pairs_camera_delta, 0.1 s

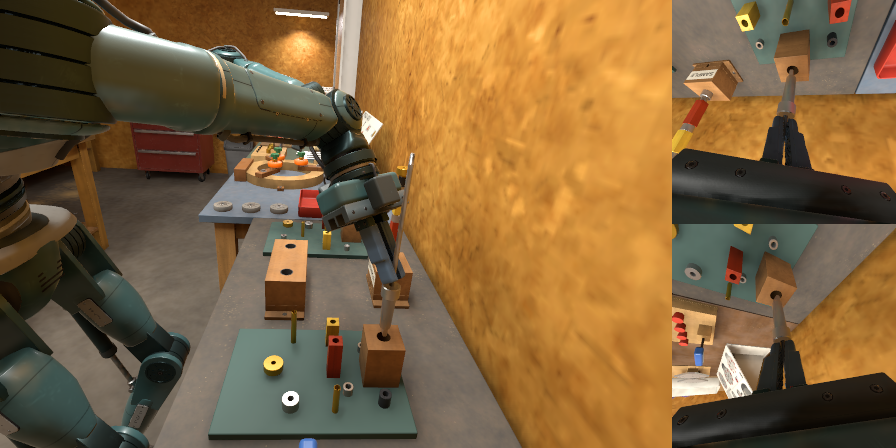R 69 60 427, 35 93 -8, 73 -22 64, 5. L 45 -119 826, 52 84 15, 34 -36 87, 5. Base. Camera 1203, 7 -91 -40

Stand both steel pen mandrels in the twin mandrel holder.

R: position x=+1 y=-13 z=-6 rotation rx=-0.1 ry=+0.1 rz=+0.0 grip=-5 | L: position x=+1 y=-14 z=-7 rotation rx=+0.0 ry=+0.1 rz=-0.1 grip=-5 | base forward=+0 left=+0 turn_left=+0.0
